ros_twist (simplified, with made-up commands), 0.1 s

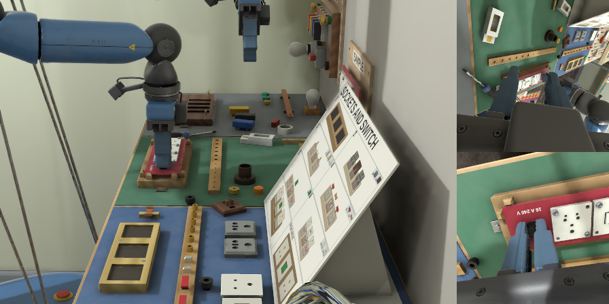R 367 -117 42, 0 0 -100, 1 100 0, 11. L 540 160 199, 1 -71 -70, -1 -70 71, 36. Base. Camera 487 -1382 510, 0 94 -34, 100 0 1

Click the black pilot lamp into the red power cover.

right_twist: {linear: {x: -0.001, y: 0.000, z: -0.017}, angular: {x: 0.00, y: 0.00, z: 0.00}}
right_gripper: {position: 0.007}
left_twist: {linear: {x: 0.000, y: 0.000, z: 0.000}, angular: {x: 0.00, y: 0.00, z: 0.00}}
left_gripper: {position: 0.036}
cmd_vel: {linear: {x: 0.000, y: 0.000}, angular: {z: 0.00}}
